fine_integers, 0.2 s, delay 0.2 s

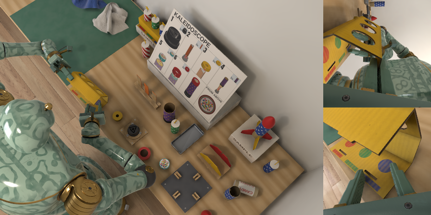R 372 121 17, 55 67 -51, 77 -63 0, 46. L 385 266 97, -10 -99 -3, -25 0 97, 3. Base. Camera 198 -502 1416, 26 25 -93, 69 -72 -1
37214,12052,1708,-21789,-10311,-12474,4586,38454,26592,9730,15775,-2812,1164,280,0,0,0

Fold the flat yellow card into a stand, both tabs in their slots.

37299,11903,-77,-22219,-10486,-12018,4586,38153,26559,8342,15801,-5800,3136,361,-12,-2,0
